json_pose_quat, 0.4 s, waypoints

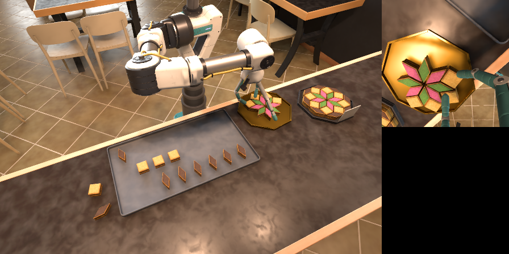R 431 74 55, -1 23 -97, -100 -5 0, 121, tips 0 -138 177, 27 16 200, -27 16 200. Base. Camera 950 -452 721, -59 26 -77, 44 90 -4
{"arm": {"position": [0.431, 0.074, 0.055], "rotation": [0.079, -0.718, 0.686, 0.082], "gripper": 0.121, "thumb": [0.000, -0.138, 0.177], "index": [0.027, 0.016, 0.200], "middle": [-0.027, 0.016, 0.200]}, "base": [0.000, 0.000, 0.000]}

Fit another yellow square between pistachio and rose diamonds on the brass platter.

{"arm": {"position": [0.463, -0.072, 0.075], "rotation": [0.055, -0.709, 0.701, 0.053], "thumb": [0.000, -0.137, 0.178]}}
